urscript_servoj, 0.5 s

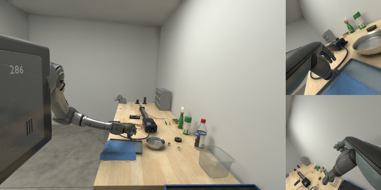R joints 85 30 79 75 -81 52, 719 -55 813, -8 88 -47, 93 23 29, 114, tips 18 -13 147, 25 124 148, 5 125 149, -15 125 145, -33 123 122. L joints -17 51 99 -19 -60 90, 431 782 56, 25 43 -87, -43 -75 -50, 34, tips 18 -30 148, 25 -82 149, 5 -81 149, -15 -82 145, -32 -84 130. Torso joints 913. Camera 372 -270 575, 11 98 -17, 99 -9 8
servoj([1.4753, 0.5237, 1.3796, 1.3044, -1.4062, 0.8996]) # right
rq_move(0) # right
set_thumb([0.018, -0.013, 0.147]) # right
set_index([0.025, 0.124, 0.148]) # right
set_middle([0.005, 0.125, 0.149]) # right
set_ring([-0.015, 0.125, 0.145]) # right
set_little([-0.033, 0.123, 0.122]) # right
servoj([-0.2970, 0.8942, 1.7286, -0.3318, -1.0510, 1.5650]) # left
rq_move(179) # left
set_thumb([0.018, -0.030, 0.148]) # left
set_index([0.025, -0.082, 0.149]) # left
set_middle([0.005, -0.081, 0.149]) # left
set_ring([-0.015, -0.082, 0.145]) # left
set_little([-0.032, -0.084, 0.130]) # left
set_torso([0.913])

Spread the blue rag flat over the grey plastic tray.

servoj([1.4756, 0.5224, 1.3804, 1.3028, -1.4063, 0.9006]) # right
servoj([-0.2250, 0.7982, 1.6588, -0.4055, -1.0908, 1.5412]) # left
rq_move(177) # left
set_thumb([0.017, -0.029, 0.148]) # left
set_middle([0.005, -0.082, 0.150]) # left
